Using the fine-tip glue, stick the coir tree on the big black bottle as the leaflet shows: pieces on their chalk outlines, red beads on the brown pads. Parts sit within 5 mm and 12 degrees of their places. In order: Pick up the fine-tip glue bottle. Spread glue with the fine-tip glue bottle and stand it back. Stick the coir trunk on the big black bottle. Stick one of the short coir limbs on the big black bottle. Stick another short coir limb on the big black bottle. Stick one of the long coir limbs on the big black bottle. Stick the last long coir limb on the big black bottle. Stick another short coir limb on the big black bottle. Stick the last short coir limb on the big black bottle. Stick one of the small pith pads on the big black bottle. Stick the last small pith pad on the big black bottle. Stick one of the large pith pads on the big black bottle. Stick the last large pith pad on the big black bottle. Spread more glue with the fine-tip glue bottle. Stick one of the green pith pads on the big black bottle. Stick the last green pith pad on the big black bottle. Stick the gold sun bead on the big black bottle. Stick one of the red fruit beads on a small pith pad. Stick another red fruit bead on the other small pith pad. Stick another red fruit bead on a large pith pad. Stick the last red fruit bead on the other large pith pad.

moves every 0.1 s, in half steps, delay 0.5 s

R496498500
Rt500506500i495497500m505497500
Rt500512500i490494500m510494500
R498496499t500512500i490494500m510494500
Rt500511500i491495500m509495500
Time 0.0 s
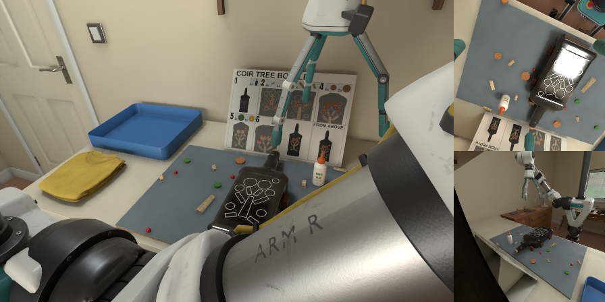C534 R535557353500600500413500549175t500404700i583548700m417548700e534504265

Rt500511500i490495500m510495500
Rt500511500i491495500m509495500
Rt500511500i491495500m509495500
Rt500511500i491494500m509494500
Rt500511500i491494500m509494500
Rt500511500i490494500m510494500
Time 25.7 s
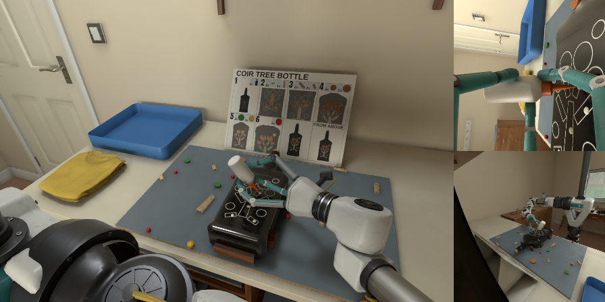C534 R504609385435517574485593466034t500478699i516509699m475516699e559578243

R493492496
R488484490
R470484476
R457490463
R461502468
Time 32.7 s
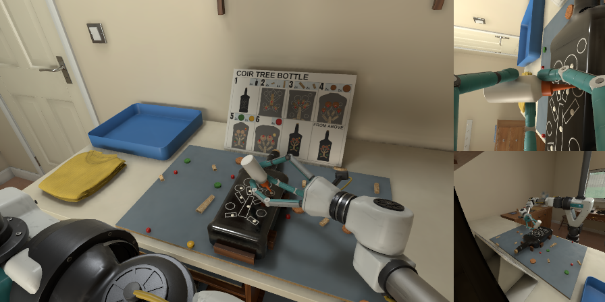C534 R513609384435517574485593466034t500478699i516509699m475516699e558578241

hold
R503478502497502501500
R512462508494504506500
R527460517477510525500
R540472526457518549500
R550486529440526571500
R553496529431532582500
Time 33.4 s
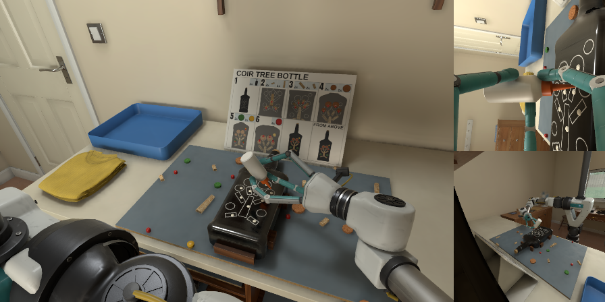C534 R513607384435517574485593465034t500478699i516509699m475516699e558578241

R549500527429534590500
R545504526428536594500
R542504524429536597500
R540506523432538596500
R538506522432538596500
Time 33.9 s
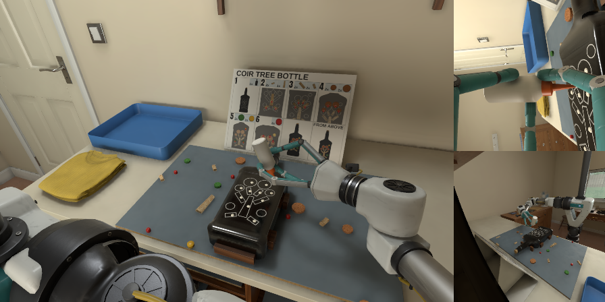C534 R521602388439518577455572447034t500478699i516509699m475516699e559577243

R536506521433538597500
R536506521437538600500
R535508523438538601500e507496512
R535508523440540602500e507494512
R536508521442540603500e508492514
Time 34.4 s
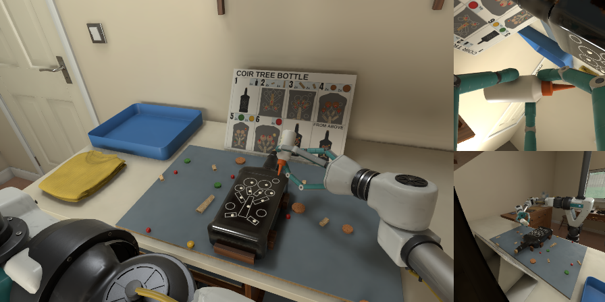C534 R530603394445520581417502444034t500477699i516509699m475516699e560577245

R538508522443540604500e508494517
R540510523446540603500
R543512525448542604500
R545512526451542604500
R547512527455540600500
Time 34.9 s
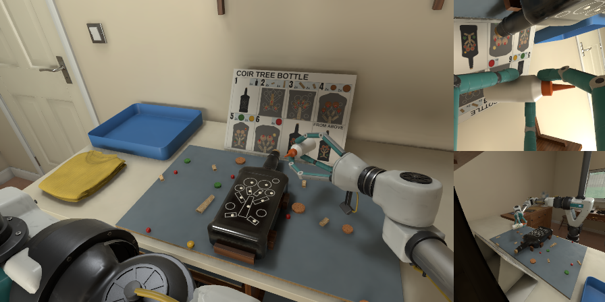C534 R540606400454523586441420490034t500477699i516509699m475516699e561576249

R547516527461536587500
R535526520474526564500
R523536512484516540500
R510554506
R503562502497504505500
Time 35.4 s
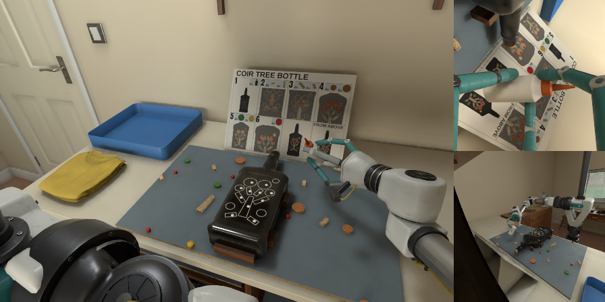C534 R549609404461525589508405530034t500477699i516509699m475516699e562575252

R498558499
R497546498
R496532500
R496522500
hold
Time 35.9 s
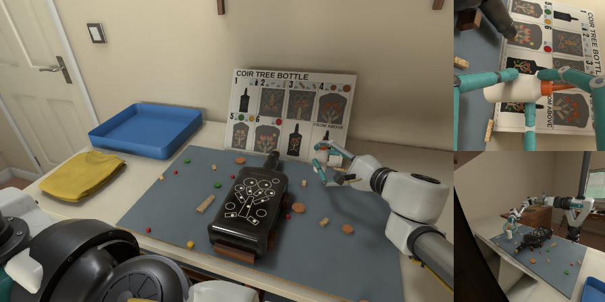C534 R557616409465526590553426542034t500477699i516509699m475516699e564575257

R497504498
R498498499500500500500
hold
hold
Rt500502499i494499498m510495497
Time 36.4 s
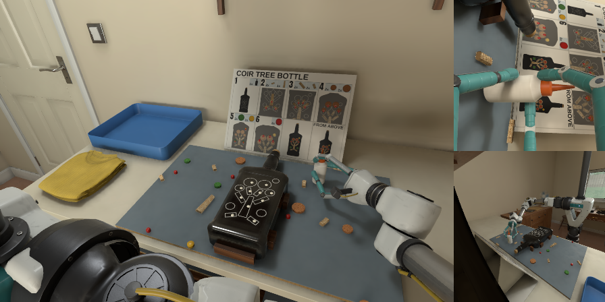C534 R557626409466526590554427542034t500477699i516509699m475516699e565578258

Rt500501500i498500500m503498500
Rt500499500i500501500m499500500
Rt500499500i501501500m499501500
Rt500498500i501501500m499501500
Rt500497500i502501500m498501500
Rt500494500i506504500m495502500
Rt500489501i513508500m491504500
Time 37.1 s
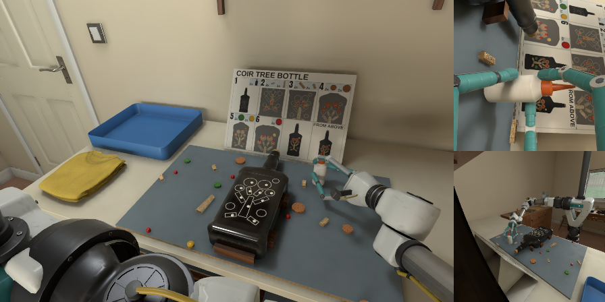C534 R557627409466526590554427542035t500477699i517510699m475517700e565578259

Ri512507500m493502500
Rt500494500m497500500
Rt500498500m501498500
Rm503499500
Rm502499500
hold
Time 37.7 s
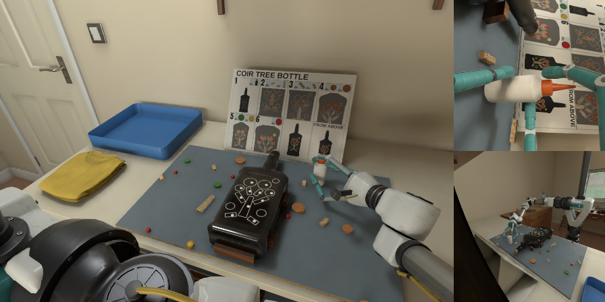C534 R557627409466526590554427542056t500466699i527516699m467520700e565578259

hold
R503482481
R511466460
R517448440499500497500
R511442434499496490500
R479444444499490471500
R443448459499482450500t500503500i498499500m503499500
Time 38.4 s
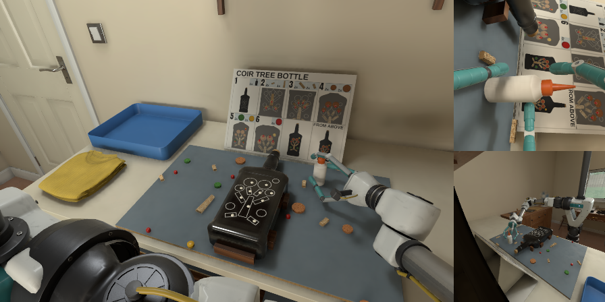C534 R557627409466526590554427542062t500463699i532519699m467519700e565578259

R409456475500472426500t500505500i496498500m507496500
R395462486498464411500t500505500m504497500
R396470493496458405500t500505500i496498500m504497500
R401476496496452402500t500505500i496497500m504498500
R408480499494446406500
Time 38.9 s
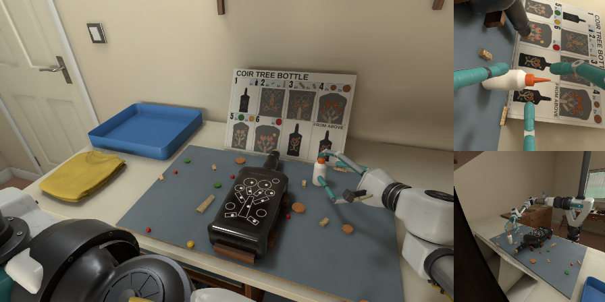C534 R558617397466530589545422543061t500463699i532519699m467519700e561577247

R412482501493442407500t500503499i497498499m504498499
R415484503490438411500t500507498i492495498m509495497
R415484503491434414500t500500501i499500500m499500500e523446583
R415486503488430419500t500498501i501501501m497501501e519436590
R415488503487426423500e512430600
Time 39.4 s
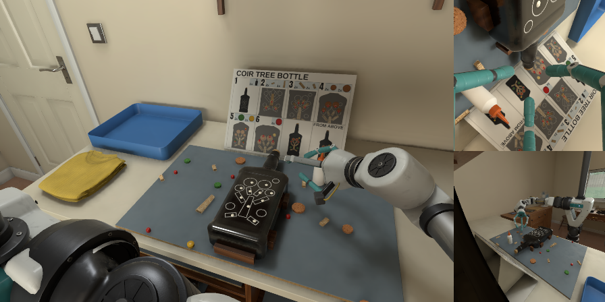C534 R537611394469552580477414546045t500472699i526515699m475514700e560575246

R416492506485422427500t500499500
R416492506485418431500
R415494507484414435500
R413496506483412442500e480430625
R411500505479410447500
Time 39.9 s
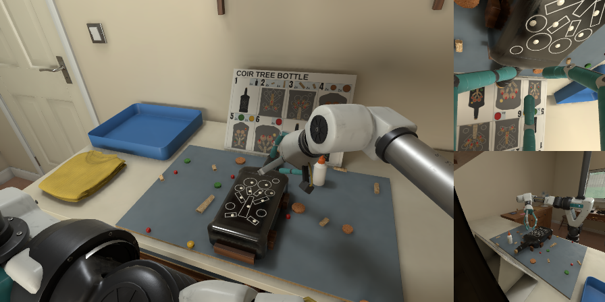C534 R518610393477576561411458518041t500473700i523514699m477513699e565561267

R410504507477408450500
R407510507476406456500
R405516508475404461500
R400528508474402467500e436476642
R400540508473402471500e431488638
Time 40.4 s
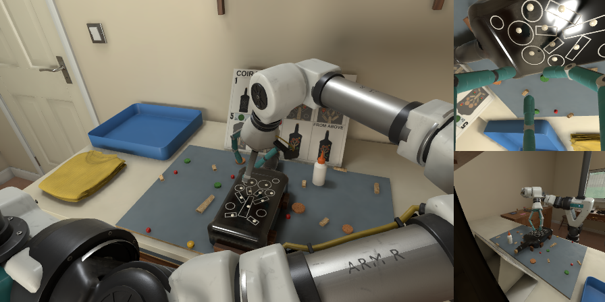C534 R503610393484590540406499466041t500473700i523514699m476513699e564549288

R409554509473412478500e434504626
R427564506476426485500
R453562503484452492500
R474550500490474496500
R489530498
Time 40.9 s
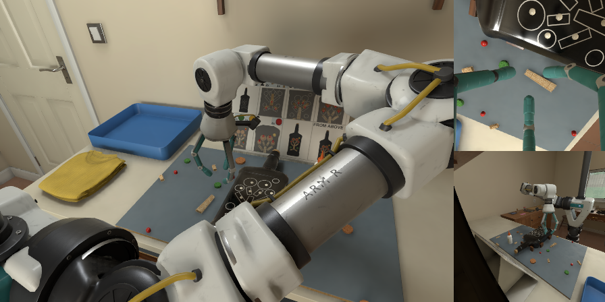C534 R482616393495599512460510409041t500473700i523514699m476513699e550537325

hold
hold
hold
hold
R496520500
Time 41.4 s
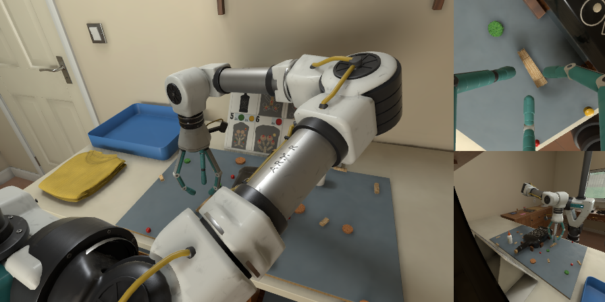C534 R473627393500600499494499400041t500473700i523514699m476513699e542541340

R497540501502498501500
R497552501
R497548501
R497536501
R496528500
hold
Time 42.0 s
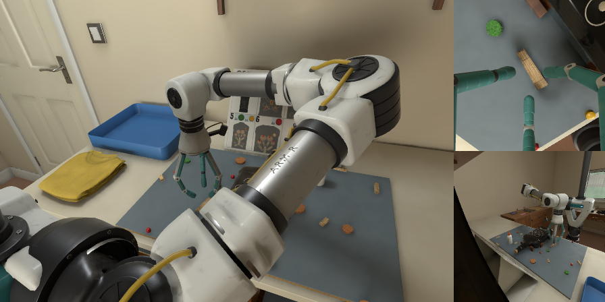C534 R472631393500600500495500400041t500473700i523514699m476513699e542543341

R498506499
hold
Rt500506500i496497500m505498500
Rt500510500i492495500m509495500
Rt500504499i495497499m505497499
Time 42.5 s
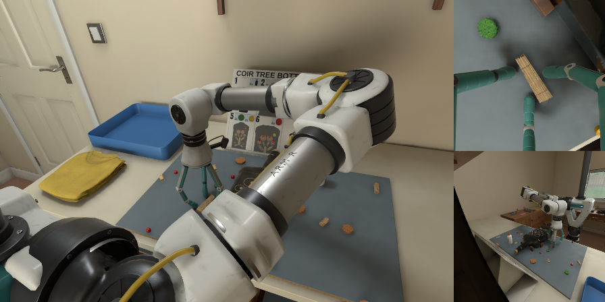C534 R472639394500600500496500400041t500473700i523514699m476513699e543547342

Rt500506498i493496498m507496498
Rt500506498i493496498m507496498
hold
Rt500502500m504499499
Ri495497499m502502500
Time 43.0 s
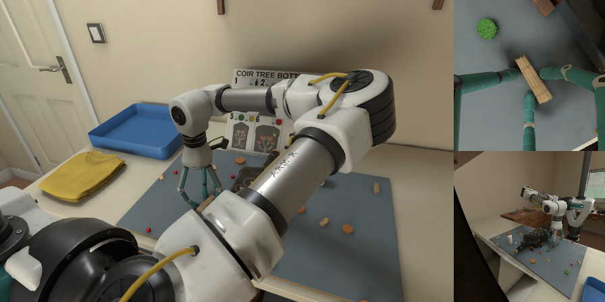C534 R472639394500600500496500400026t500480699i517510699m483510699e543547343

Rm503502500
hold
R496496500m503502500
R496486500
R498468499i494496498
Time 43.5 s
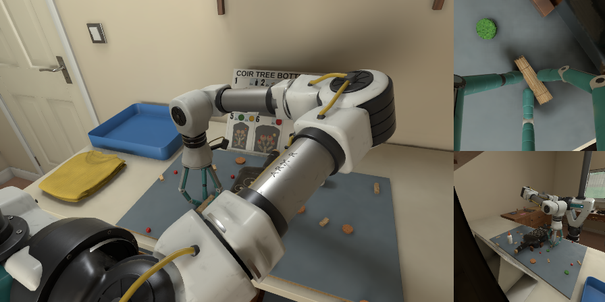C534 R473639394500600500496500400019t500484698i516509698m487506698e543547343

R507436493501496498500t500502500i491495498m504501499e504470479
R518410483501494498500m504502499e514458459
R539394465500490500500i493496498
R560392450498488499500
R582404434498486499500
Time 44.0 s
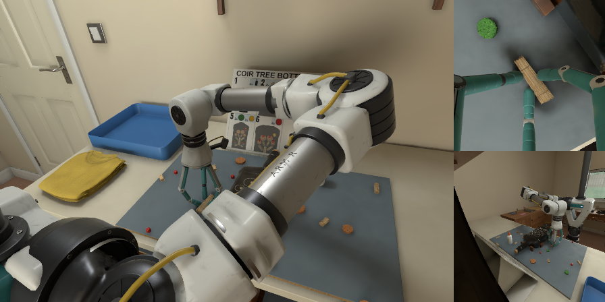C534 R472638394500600500496500400020t500484698i516509699m487507698e543547342

R596422424498486499500t500502499m503498499e560494379
R600452421498486499500e561508375
R593478424498488499500
R569506444i494496498m504500499
R541520465m504501499
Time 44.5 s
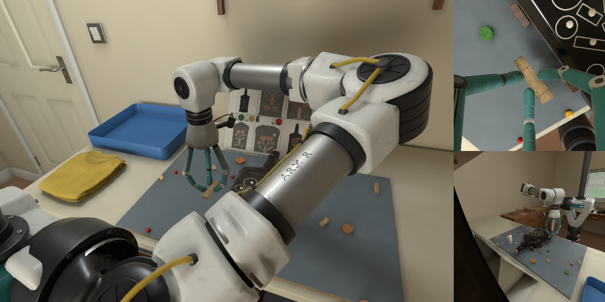C534 R482618387500600501503501400019t500485698i516509699m487507698e549539328

R517520485
hold
R498502499t500502500
Rm504501499
hold
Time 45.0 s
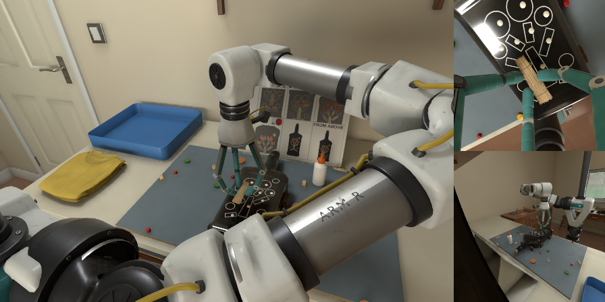C534 R500613373500600501510501401019t500485698i516509699m487506698e558541308

hold
R498510499
R498524499
R498530499
R498526499
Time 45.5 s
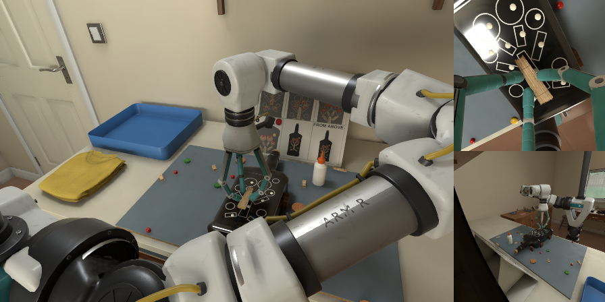C534 R501615372500600500510500401019t500485698i516509699m487506698e560543306

R498518499502498501500
R498514499
Rm504502499
R497504501500500500500i495497499m503502500
R496500500t500501500i499499500m501500500
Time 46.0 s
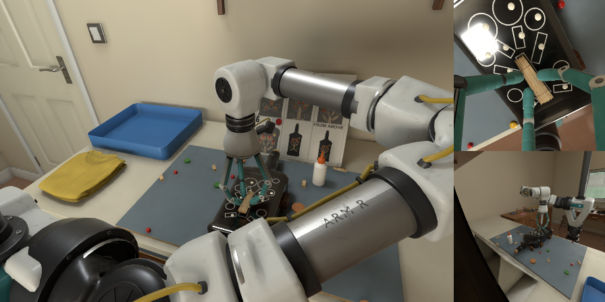C534 R501619372500600500510500401019t500485698i516509699m487506698e560545306

R497498501t500499500i501500500m499500500
Rt500498500i501501500
Rt500498500i502501500m498501500
Rt500497500i502501500m498502500
Rt500494500i505503500m495504500
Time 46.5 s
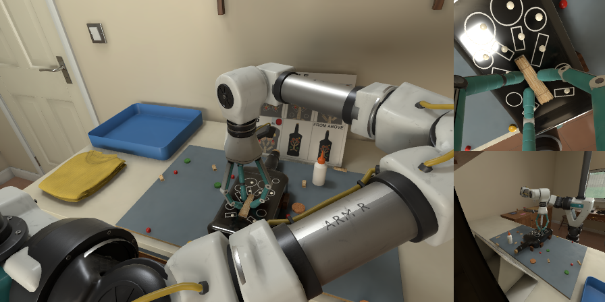C534 R501621372500600500511500401019t500485698i516509699m487507698e561546306

Rt500494501i506503501m495504501
Rt500495501i506503501m495504501
R497488498i505503501
R498472499t500498500
R518460497i500500501
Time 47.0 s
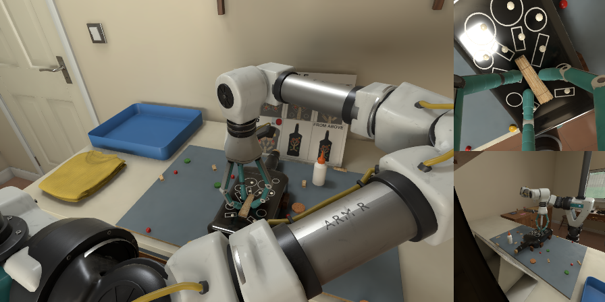C534 R501621372500600500511500401027t500480699i519511699m484508698e561546306

R551460495i497498500e509502456
R590478493500498500500t500505500i495497499m504498500e517514433
R622498490i495497499
R640518489500496500500t500505500i496498500
R648532488498496499500i496498500m502499500
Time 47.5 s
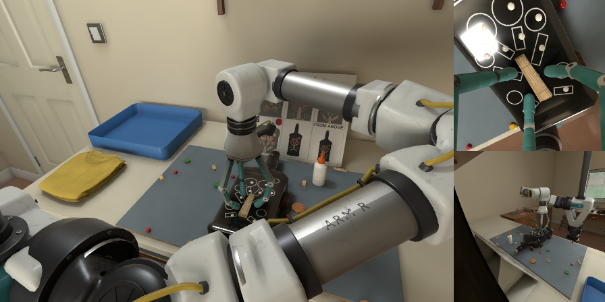C534 R502619372500600500511500401039t500475699i525515700m479512699e561546306

R643542487499496497500i496498500
R634546491499496497500t500504499i496498499m505497499e510538443
R610546492t500501500i499499500m501500500e506532457
R580540494t500502499i497498499m503498499e504522472
R545530496t500498501i501500501m498501501
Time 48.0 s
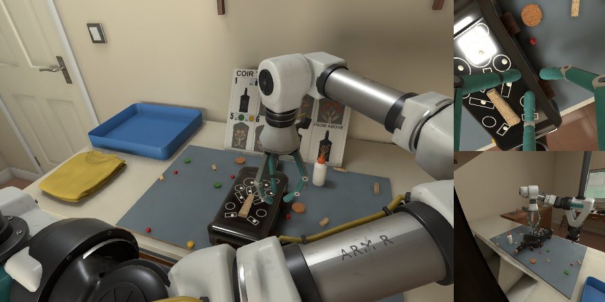C534 R527618370499600500513500401027t500481699i518511699m483510699e565551290

R518516497
hold
hold
hold
R498496499
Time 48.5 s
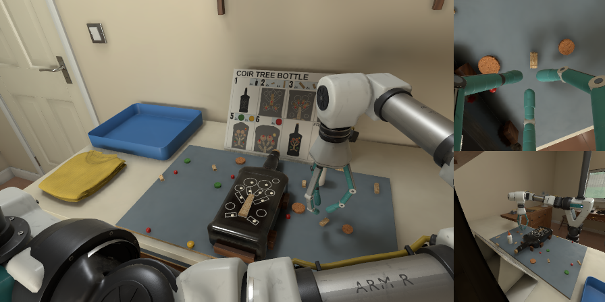C534 R550627369499600500514500401020t500483699i515508699m486508699e566558282

R498500499
R498518499
R496536500
R496548500500502500500
R496546500
R498536499
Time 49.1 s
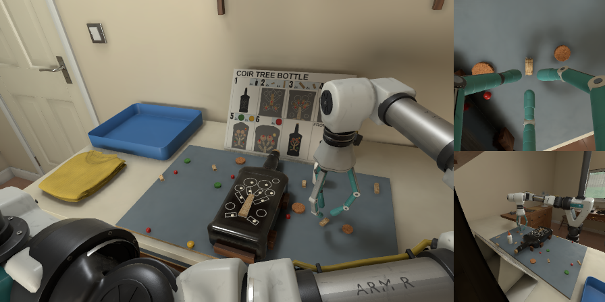C534 R551629369500600500514500401024t500482700i516509700m484509699e566558281

R498526499
R498514499
hold
R496500500
Rt500505500i495498500m504498500
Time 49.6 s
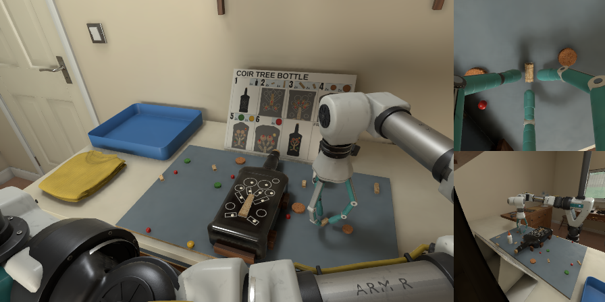C534 R550637369500600500514500401024t500482700i516509700m484509699e567560282

hold
Rt500506500m504497500
Rt500501500i499499500m501499500
Rt500506498i494496498m506496498
Ri492495497m507496497
hold
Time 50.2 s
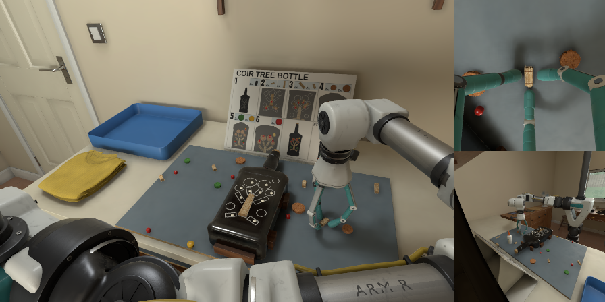C534 R550639369500600500514500401022t500483700i516509700m485509699e567562282

Rt500505499m503498499
Rm503499499
Ri494495498
hold
hold
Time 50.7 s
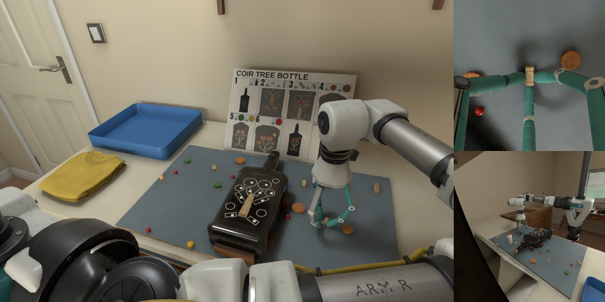C534 R550639369500600500514500401010t500488699i511507699m491505698e567562282

R498484499500498500500
R494468498500494500500
R479446496500474500500t500504499i495495498m502499500
R457432489500452500500t500503499i496495498m501499500e497476493
R439428485500428500500
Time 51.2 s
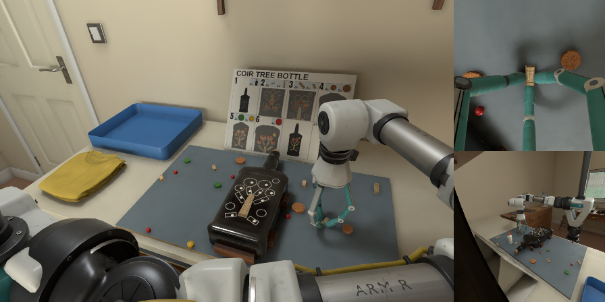C534 R550639369500600500514500401010t500489699i510507699m491505698e567562282

R425430480500410500500m502499499
R420440480500400500500
R419446479500396500500
R419452479500396500500e495486508
R419456479498396499500t500504498i495494498m503499499e498482511
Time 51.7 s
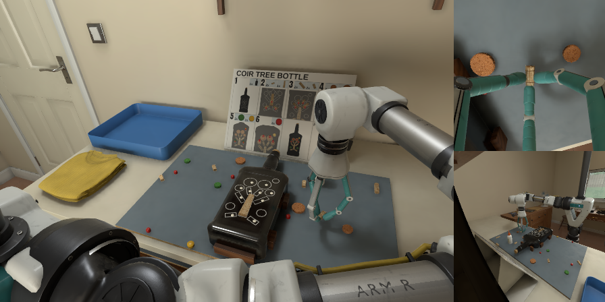C534 R546631368500600500531500405010t500489699i511507699m491505699e567560281

R414458478498396499500t500505498i494494498e495478518
R410462478498398499500
R406468476499406502500
R406478476499420502500m503498499
R425496480499446502500t500504499i495495498m501499500
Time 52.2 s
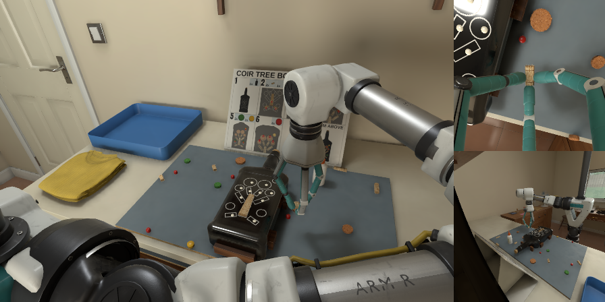C534 R528618363500600501590500457010t500489699i511507699m491505698e566554283

R446512487499470502500
R469514492
Rt500504499
hold
hold
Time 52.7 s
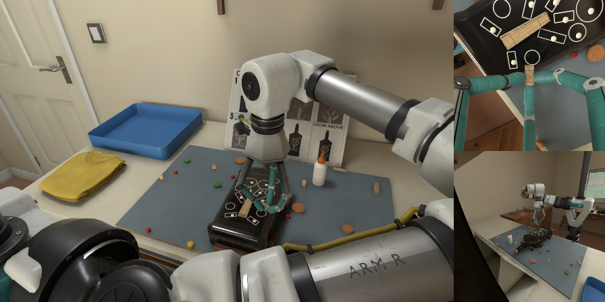C534 R510613359501600500598499521010t500489699i511506699m491505699e564550290

R498498499
hold
hold
R497512501501502498500
R497524501501506498500
R497530498e504510490
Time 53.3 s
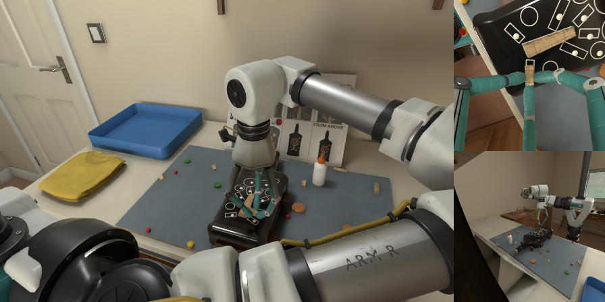C534 R506615358500600500597500526010t500488699i511506699m491505699e564551292

R497526498
R497520498
R497514501
R497508501
Rt500503499i496496498m501500500
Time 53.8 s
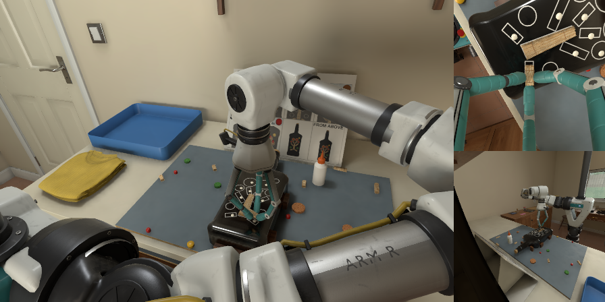C534 R507618358500600500597500523010t500488699i511506699m491505699e565552292

R497498498t500501500i499499500m501500500
Rt500499500i501500500m499500500
Rt500498500i501501500m499501500
R498498499t500498500i502501500m498501500
Rt500498500i502501500m497502500
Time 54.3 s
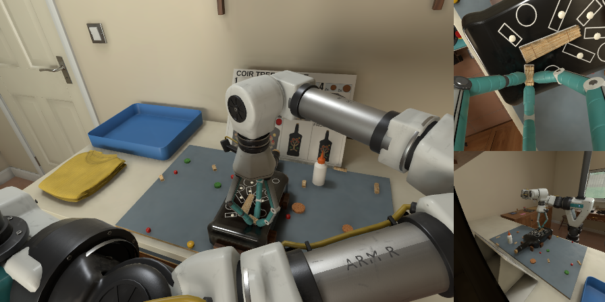C534 R507621358500600500597500523010t500488699i511506699m491505699e565552292

Rt500498500i503501500m498501500
Ri502501500
hold
R496488502
R495470504
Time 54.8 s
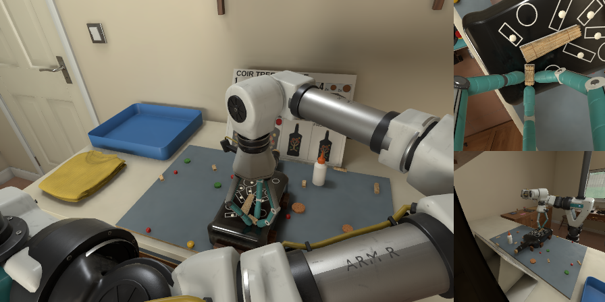C534 R507621357500600500597500523014t500486699i512508699m489506699e565552291

R488458523500504500500i499500500m499501500
R476460556500508500500m498501500
R462474597500516500500t500497500i501501500m497502500e476464594
R450490627500522500500
R444502644500526500500
R440512649500530500500i501500500
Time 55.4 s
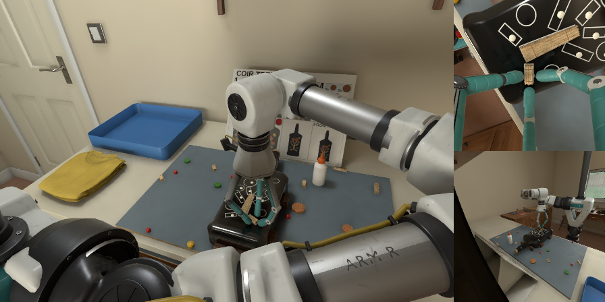C534 R506619358500600500597500523018t500485699i515509699m488507699e564551293

R441518652503534499500m499500500
R442524650503534499500e430498629
R443526649503534499500
R443530649503532499500
R446534644503530499500
